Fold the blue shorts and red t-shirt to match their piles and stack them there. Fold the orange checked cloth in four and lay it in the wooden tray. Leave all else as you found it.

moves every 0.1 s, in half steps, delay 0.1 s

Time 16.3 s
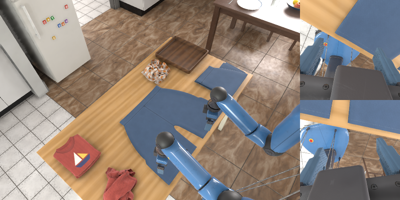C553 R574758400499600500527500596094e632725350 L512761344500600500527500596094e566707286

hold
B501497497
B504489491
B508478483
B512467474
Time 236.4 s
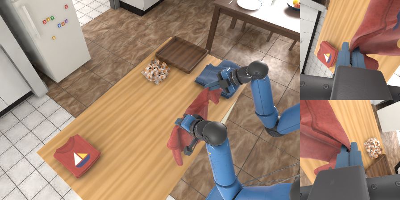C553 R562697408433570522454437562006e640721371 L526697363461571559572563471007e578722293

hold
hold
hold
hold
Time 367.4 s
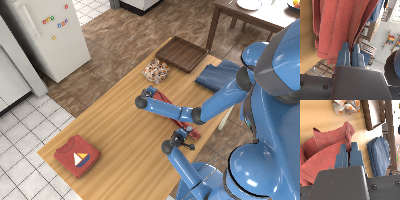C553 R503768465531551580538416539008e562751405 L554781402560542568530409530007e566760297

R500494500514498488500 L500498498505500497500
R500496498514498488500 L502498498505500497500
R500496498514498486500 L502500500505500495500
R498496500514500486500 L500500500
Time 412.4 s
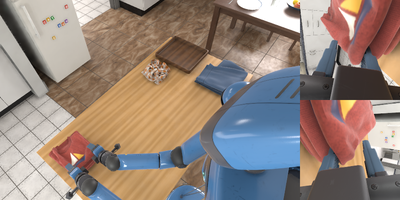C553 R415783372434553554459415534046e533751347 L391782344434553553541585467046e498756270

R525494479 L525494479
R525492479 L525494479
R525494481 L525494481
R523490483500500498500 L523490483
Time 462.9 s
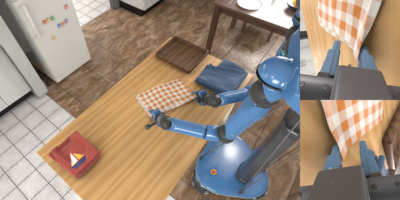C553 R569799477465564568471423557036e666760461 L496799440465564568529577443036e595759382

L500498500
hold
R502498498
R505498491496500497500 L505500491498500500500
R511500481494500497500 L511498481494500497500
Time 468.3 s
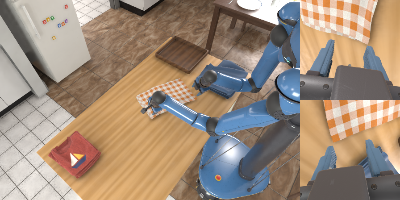C553 R571785476483593533459463583057e654760466 L498785439483593533541537417057e578746385

R507498509502504500500 L503500519500504500500 B500500508
R505500507 L502500514 B500500506
R503500505 L503500508 B500500504
hold
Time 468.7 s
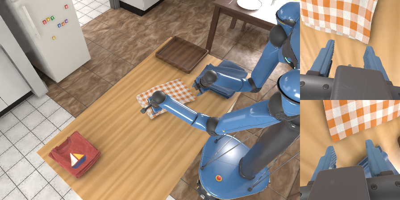C553 R571785476483593534459462583057e654760466 L498784439483593533541537417057e578745385

hold
L500498500
hold
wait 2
R495500509500494498500 L502500500498494498500
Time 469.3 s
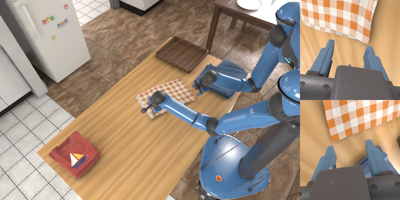C553 R571784476483593534458462583057e654760466 L498784439483593533542537417057e578745385

R489500519499488496500 L506500503499488494500
R482498528497482492500 L509500505497482492500
R477498535497476490500 L511502508495476489500
R475500535499474490500 L511502508498474488500
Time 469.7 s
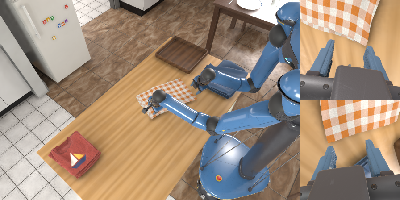C553 R568784479484594531450465579057e651760466 L499784440484594530550534421057e578745386

R473500533499474492503 L513500508498474488503
R471498530497474492500 L515500508495474489500
R471498530497474492500 L517502508495474489500
R470500528499474492500 L517504508497472490500
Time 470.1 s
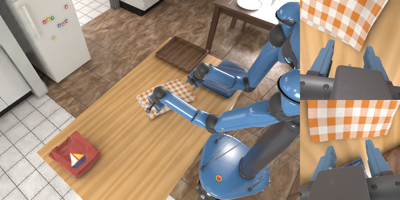C553 R562784487485595526433471568057e645759467 L502785442487596525568527432060e578744389

R470500528499474492500 L517504508497474492500
R470498526497472492500 L519504509495474491500
R468500524497472492500 L519502511495474491500
R467502521499472492500 L521502511497474493500
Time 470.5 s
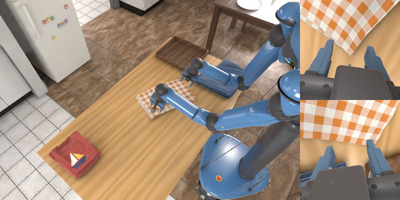C553 R555785493486597521418477552060e636758469 L506786444489597520583520447060e579744391

R465502517497472493503 L523504511497474493503
R464502515497472493500 L525506512497474493500
R462504513497472493500 L526504514497476495500
R460506510497472495500 L528504514497476495500
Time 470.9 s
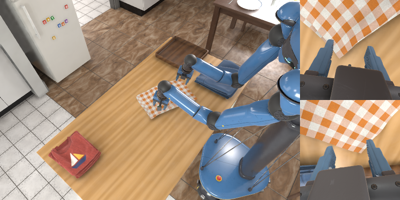C553 R547785498488598517407483533060e628756472 L510787446490598515593514465060e580744393

R460506510499472496500 L526504514497474495500
R460508508499472496500 L526504514497474495500
R459508506497472495500 L528506514497474495500
R459508504497472495500 L529506512497474495500
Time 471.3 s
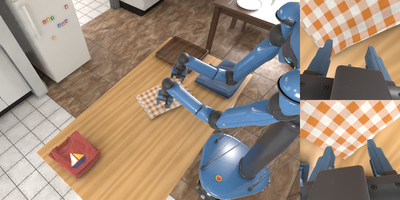C553 R538787500489599512402488512063e619752475 L517788449491599510598510483063e583745395

R459508504497472495500 L528506514497474495500
R459510504497472495500 L526508514497474495500
R459510502499472496500 L526508514497474495500
R459510502499472494500 L527508512499474496500
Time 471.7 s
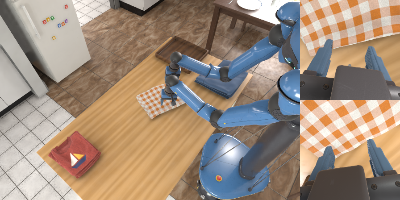C553 R529789501491599507401492490063e610747478 L523790452493600506600507504063e586745396

R460510500497472493500 L527510512499474494500
R460510498497470495500 L523512511497472493500
R460512498497470495500 L521514511497472493500
R460516496497472493500 L523516511497472495500
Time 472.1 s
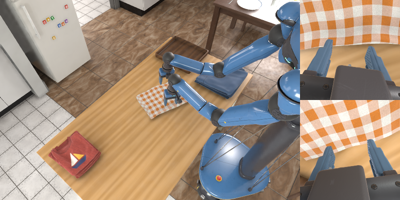C553 R520792501495600504405496468063e600740480 L528792455496600503597503525063e587745398

R460516494497474493500 L521516511497472495500
R468512495497478495500 L517514508499478496500
R478508497498484498500 L511510506498484498500
R490504497498492500500 L508504503
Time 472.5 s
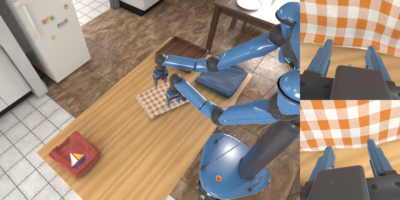C553 R511796501500600500413500450063e589729482 L533795458499600500590501544063e588745400

hold
hold
hold
R500498500
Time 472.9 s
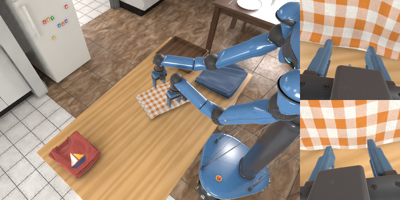C553 R510796500500600500415500447063e587727482 L534796458500600499588501547063e588745400

hold
hold
L500500500
R500498502
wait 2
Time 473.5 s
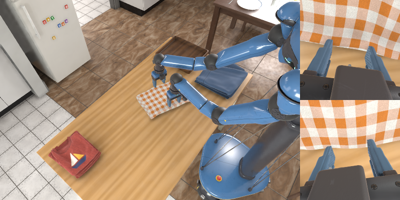C553 R510796500500600500415500447063e587727482 L533796458500600499588501547063e588745400

hold
R500510498 L500508500
R500520498502502500500 L500518502500500498500
R498522498502504500500 L499522504
R496522497 L499520504502502500500
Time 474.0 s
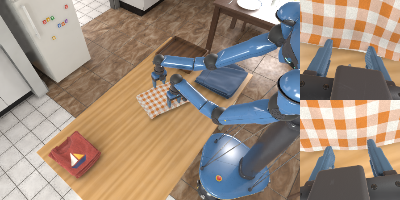C553 R510798500500600500415500448063e586726482 L533798458500600499588500547063e588745400

R496522499500502500500 L502520502
R498518500 L500520502
R500510500500502500500 L500512502
R498502500
